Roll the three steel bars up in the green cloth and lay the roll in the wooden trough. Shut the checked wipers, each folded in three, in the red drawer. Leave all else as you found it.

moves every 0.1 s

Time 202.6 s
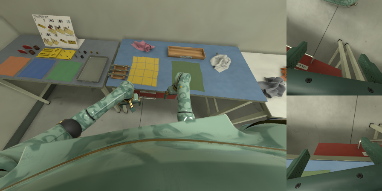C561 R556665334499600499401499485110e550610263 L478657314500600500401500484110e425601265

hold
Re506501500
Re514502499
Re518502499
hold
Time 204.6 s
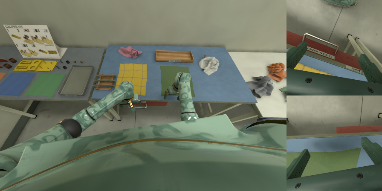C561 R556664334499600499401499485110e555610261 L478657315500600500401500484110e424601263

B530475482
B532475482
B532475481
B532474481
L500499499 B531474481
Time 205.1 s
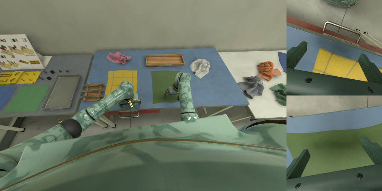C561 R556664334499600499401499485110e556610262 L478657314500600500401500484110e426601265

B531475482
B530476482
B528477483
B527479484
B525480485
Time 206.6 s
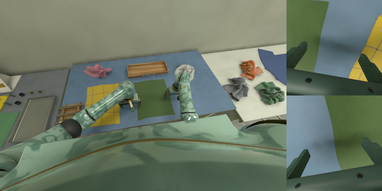C561 R556664334499600499401499485110e556610262 L478657315500600500401500484110e425601265

hold
hold
hold
hold
Re502504500 L500499500e499503501
R500499500 L500499500e499506501
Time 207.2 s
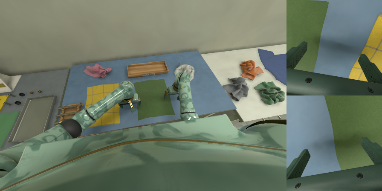C561 R556664334499600499401499485110e556610262 L478657315500600500401500484110e425601265

Re504509500 Le499508501
Re504510501 Le498509502
R500499499e505512501 Le498510503
Re507514501 Le498512504
Re508516502 L500499500e498514504
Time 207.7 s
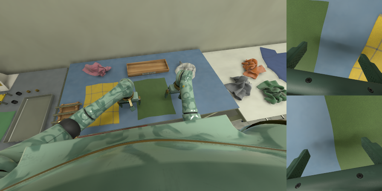C561 R556658333500600499401499485110e559610262 L478651314500600500401500484110e424600266

Re510517504 Le498515505
Re512517505 Le497515506
Re514518505 Le497516507
R500499500e516518507 Le497516509
Re518518508 L500499500e496515510
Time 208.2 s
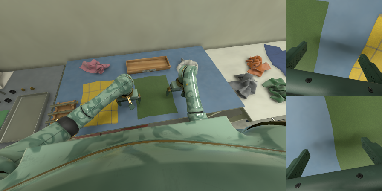C561 R556647332500600499401500485110e566610263 L479640312500600500401500484110e423598267

Re519517508 Le496514511
Re520516509 Le495513513
R499500499e523515511 Le494511514
Re526512512 Le493510516
R500500500500500501500e531509515 Le493508517
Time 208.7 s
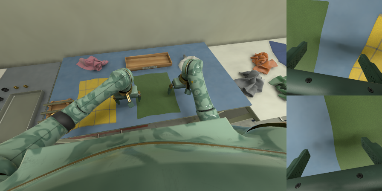C561 R557637330500600499401500485110e578608266 L479630310500600500401500484110e420595273

Re535505517 Le492506518
R500500499e533503518 Le492505519
Re529503518 Le492504519
Re525503518 L499500500e492503519
R500500499e522503517 Le493502519
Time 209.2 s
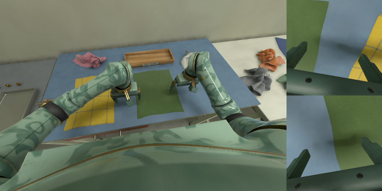C561 R557625327500600500401500485110e595599273 L479618307500600501401500484110e416586280

Re518503515 L500500500e494502517
Re513502513 Le496501514
R500500500e509501510 L500500499e497501511
Re507501508 Le497501509
Re506502507 Le498501507
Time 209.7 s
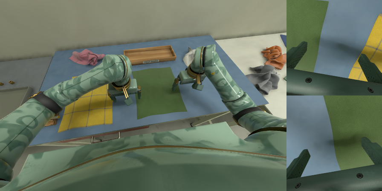C561 R557616324499600500401499485110e603590276 L480609304500600500401500484110e414578284

L500501500
R500501499e502501503 Le499501503
Re501501502
hold
hold
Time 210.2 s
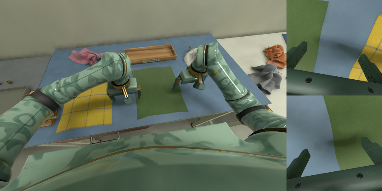C561 R558614323499600500401499485110e605589277 L480607304500600500401500484110e414575285

R500500500
hold
L500500499500500500496
R501500500 L495499498500501500500
R502499501 L487498497500504500496e486493498
R504498501501500500500 L480498496500506500500e477488497
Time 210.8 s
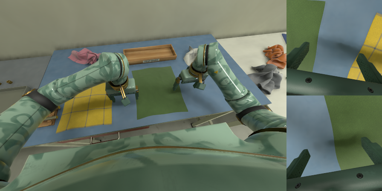C561 R558614323499600500401499485110e605589277 L477606303500600500401500487102e411574285

R505498502 L475497494500508500496e473488493
R506498503501500500500 L470496493500510500500
R507497503502500500500 L466496492499511500496
R508497503503499500500 L462497491499512500500
R509497504 L460496491500513500496e469500472
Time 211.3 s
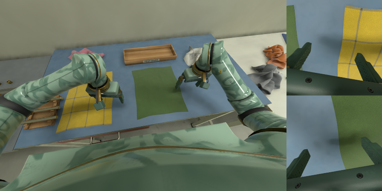C561 R562613325499600503401499485110e606588275 L460604299501600500400501506094e394570276

R509497505502500500500 L459496491500514501500e470499469
R510496505503500500500 L458496491500515501496e469492468
R511496505503500500500 L457497491500516500500
R511496505503500500500 L458497491500517500496
R511496505503500500500 L460498491499517501500
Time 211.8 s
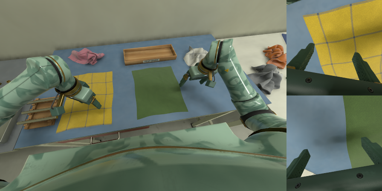C561 R567611328498600508401499485110e608589273 L437603294501600501406501535082e378568257

R511496505503500500500 L461498491499518501496
R512496506503500500500 L463499492500518500500e486495465
R512496506503500500500 L466500492500518500496e489497467
R512496506503500500500 L466501492500518501500e491495469
R511496506503500500500 L465501493500518501495e491493468
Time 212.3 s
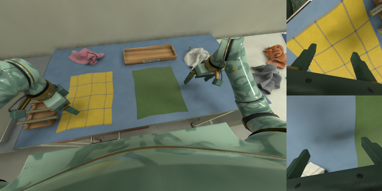C561 R574609331497599513401499484110e609589270 L417602290501600500424501564074e370565237

R511496505503500500500 L464502492500518501500e492491468
R511496505503500500500 L463503491500518500496e493489468
R511496505503500500500 L463503491500517500500e495489469
R511496505503500500500e497504497 L463503492500516501496e498493472
R510496505503500500500 L464504492500516501500e502501475
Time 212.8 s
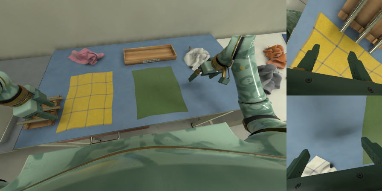C561 R579607334497598518401500484110e608590268 L398603286500600500446500584061e367560220

R509497505502500500500 L464504492500515500496e506510478
R509497505502500500500 L466504492500514500500
R508497504502500500500 L468504492500513501496
R507497503502499500500 L471504493500511501500
R506498503502499500500 L474504494500510501496
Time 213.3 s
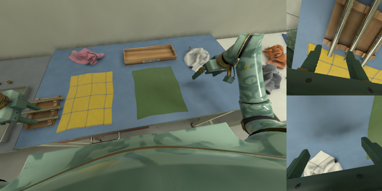C561 R585605337496597523401500483110e608591268 L378606282500600500472500596053e370566211

R506498502 L478503495500508501500e507512496
R505498502501500500500 L482502496500506500496e506511498
L487502497500505500500
R502499501 L491501498500504501500
L495500499
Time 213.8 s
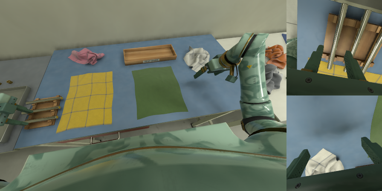C561 R586605338496597524401500483110e608591267 L369607280500600500483500599045e373570209

hold
hold
L500505500500500500497
L500510500500500500496
L500514500
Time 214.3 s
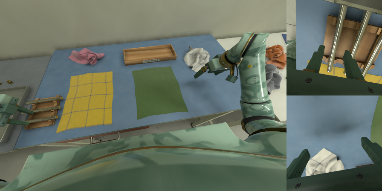C561 R587604338496597524401500483110e608591267 L368609279500600500484500599041e374572209

L500517500500500500497
L499519500
L499518500e512518502
L500513500e510515502
L500509500
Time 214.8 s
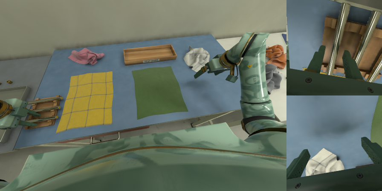C561 R587604338496597524401500483110e608591267 L368618280500600500484500599038e379581210

R500499500501500500500
L500501500500500500497
hold
hold
hold
hold
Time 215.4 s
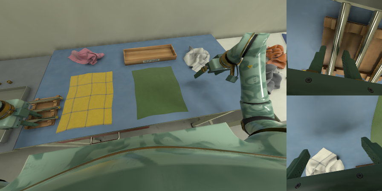C561 R587604338496597525401500483110e608591267 L368620280500600500484500599035e380582210

L500499500500500500493
hold
L500500499500500500493
hold
L501500500500500500493
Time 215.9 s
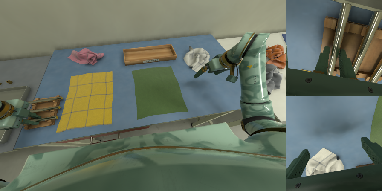C561 R587604338496597525401500483110e608591267 L368620280500600500484500599015e380582210

hold
L500499500500500500494
hold
L500499500500500500494
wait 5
L500498500
hold
hold
hold
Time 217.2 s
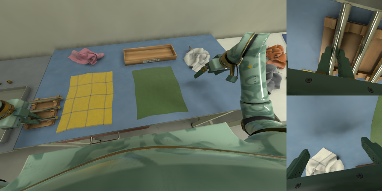C561 R587604338496597525401500483110e608591267 L368619280500600499484500599015e380581210

L500494500
L501489500
L501484499
L501482499
L501484500
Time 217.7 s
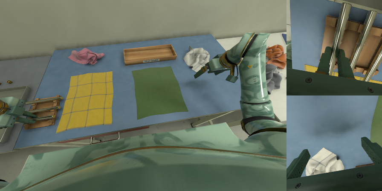C561 R587604338496597525401500483110e608591267 L368614280500600500484500599015e376576210

L503487500
L506491501
L509494502e498498502
L514495504
L521496505
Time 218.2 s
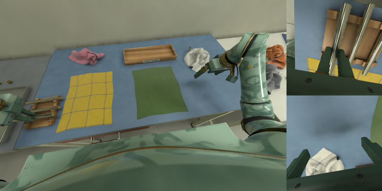C561 R587604338496597525401500483110e608591267 L373609281500600500484500599015e374572211

L527496507
L531496508
L536496510e495494515
L540496511e496497520
L543496511e496497524
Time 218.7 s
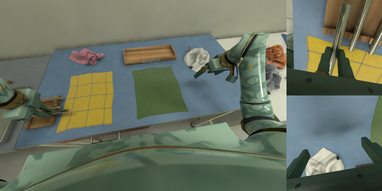C561 R587604338496597525401500483110e608591267 L389608285499600499484500599015e371568218

L545497511e499501529
L547497512e504507535
L549497513e508511539
L550497513e512512542
L550497512e515511543
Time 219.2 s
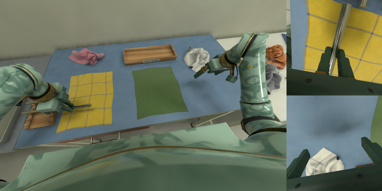C561 R587604338496597525401500483110e608591267 L416607292499600499484501599015e373572238

L550497512e518509544
L548497511e518503544
L546498510e518499542
L544498509
L544498509
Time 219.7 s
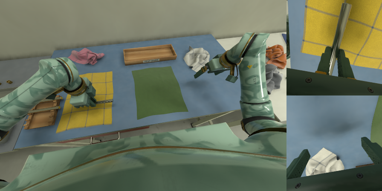C561 R587604338496597525401500483110e608591267 L442607298499600499484501599015e384573262

L545499509
L548500509e531497536
L550500509e536498535
L552500509
L554501510
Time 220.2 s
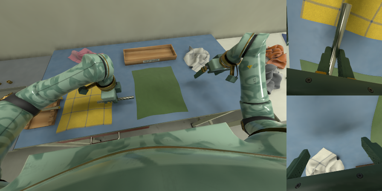C561 R587604338496597525401500483110e608591267 L469608303499600499484501599015e403572281

L555502510e549504523
L555503509e551507517
R500500499 L553503509e551506513
L551502509501500499500e549504509
L548503508e547504504
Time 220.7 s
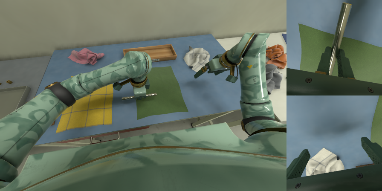C561 R587604338496597525401500483110e608591267 L495610308499600499484501599015e431574291

L545504507
L540504507
L534504506
L527504504
L521505503e522506493
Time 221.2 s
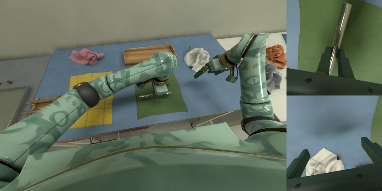C561 R587604338496597525401500483110e608591267 L518613312499600500484500599015e451574291

L514506502
L508507500
L504509500
L503511500
L503512500
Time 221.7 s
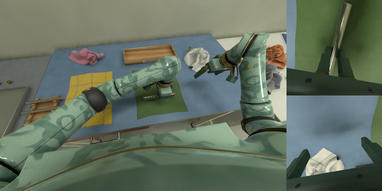C561 R587604338496597525401500483110e608591267 L522618313500600500484500599015e456578287

L502511500
L501508500
L501505500
hold
L500500499
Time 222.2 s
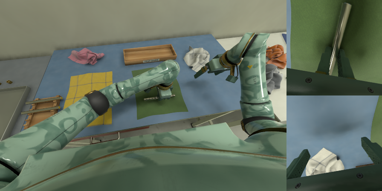C561 R587604338496597525401500483110e608591267 L523622313500600500484500599015e457580286

hold
hold
L500500500
L500501500
L500502499
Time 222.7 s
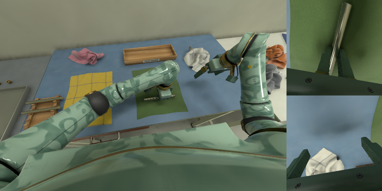C561 R587604338496597525401500483110e608591267 L523623313500600500484500599015e457580285

L500502499
hold
hold
hold
L500500500
L500501500
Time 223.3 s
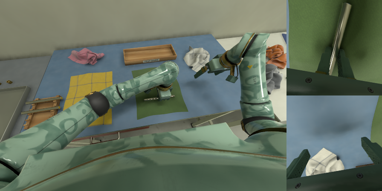C561 R587604338496597525401500483110e608591267 L523624313500600500484500599015e457581285

hold
hold
L499501499500500500510
L499501499500500500507
hold
hold
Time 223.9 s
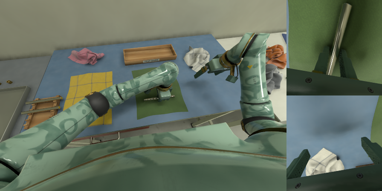C561 R587604338496597525401500483110e608591267 L523625313500600500484500599022e457581285

hold
hold
L500494500
L500488500
L499484500
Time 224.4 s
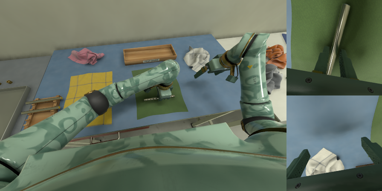C561 R587604338496597525401500483110e608591267 L523621313500600500484500599022e457580286

L498482499
L498482499
L497485499
L493489499
L489492498500500500503
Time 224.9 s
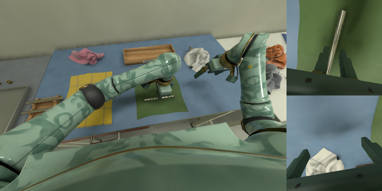C561 R587604338496597525401500483110e608591267 L520613312500600500484500599022e454575290

L482493498
L475493497
L468494495
L462494494499500500503
L456495494e457498499
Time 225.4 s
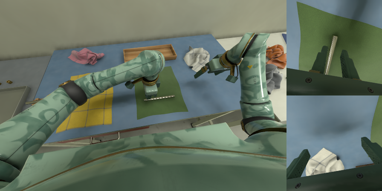C561 R587604338496597525401500483110e608591267 L504610310501600500484500599028e438573292

L452495493e454499495
L449495492e452498492
L447496493500500501504e450496488
L445496493e450496483
L445497492e451497478
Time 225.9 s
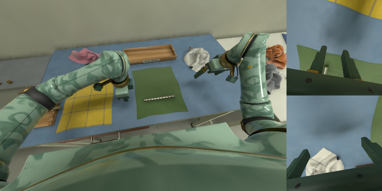C561 R587604338496597525401500483110e608591267 L475607307500600501484499599032e412573286

L446498492e454497474
L447498493499500501504e457497471
L449499494e461497469
L452500494e465497468
L454500493e468497467
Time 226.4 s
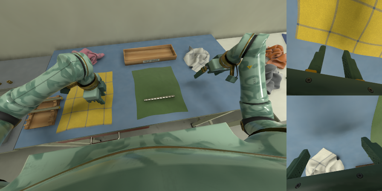C561 R587604338496597525401500483110e608591267 L447607303500600500484500599036e389572270

L454500493e471496465
L452500494e473495462
L450501494500500500500e475493461
L449502493e477491460
L447501493e480488461
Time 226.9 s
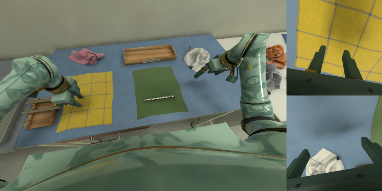C561 R587604338496597525401500483110e608591267 L420607299501600500484500599036e374568248

L447501493e483485462
L448502493e486483465
L449502493e488482469
L450502494
L454502494
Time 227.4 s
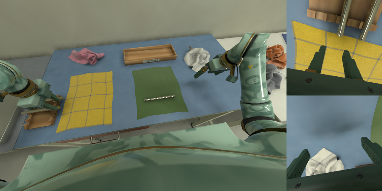C561 R587604338496597525401500483110e608591267 L392608296500600500484500599036e366558229

L457502494
L460502495
L464502496
L470503496e498490491
L476503496
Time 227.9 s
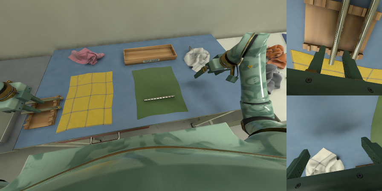C561 R587604338496597525401500483110e608591267 L374609294500600500484500599036e364549222

L483503497
L488504498
L491506499
L493507499
L495506499
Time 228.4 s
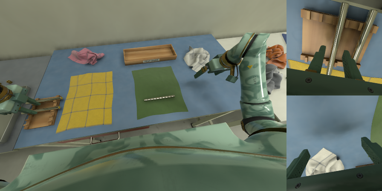C561 R587604338496597525401500483110e608591267 L366613293500600500484500599036e364549221

L498505499
hold
L500501500
hold
hold
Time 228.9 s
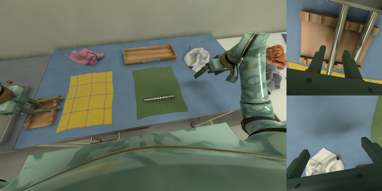C561 R587604338496597525401500483110e608591267 L366614293500600500484500599036e364550221

L500503500500500500497
L500506500500500500496
L500509499
L500510499
L500509500
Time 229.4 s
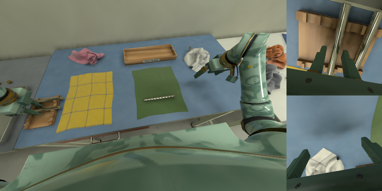C561 R587604338496597525401500483110e608591267 L366618293500600500484500599032e365552221

L500506500
L500503500
L500501500500500500497
hold
hold
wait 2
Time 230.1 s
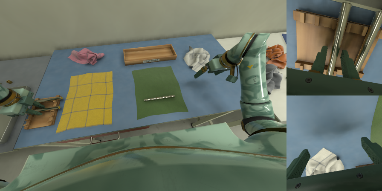C561 R587604338496597525401500483110e608591267 L366620293500600500484500599029e365554221

L501499499500500500493
hold
L500500500500500500493
hold
L500500500500500500493
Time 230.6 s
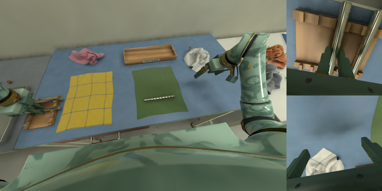C561 R587604338496597525401500483110e608591267 L366620293500600500484500599016e365554221

hold
hold
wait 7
L500496500
L500490500
L501484500
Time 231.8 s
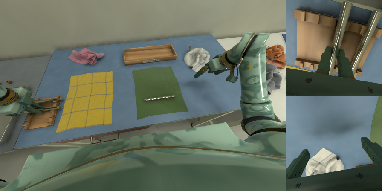C561 R587604338496597525401500483110e608591267 L366617293500600500484500599015e365553221

L502482500
L502482500
L502485500
L504490500
L508494500
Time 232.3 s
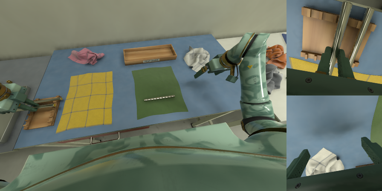C561 R587604338496597525401500483110e608591267 L368610293500600500484500599015e364547221

L513495501
L519496502
L525496502
L530496502
L535496503
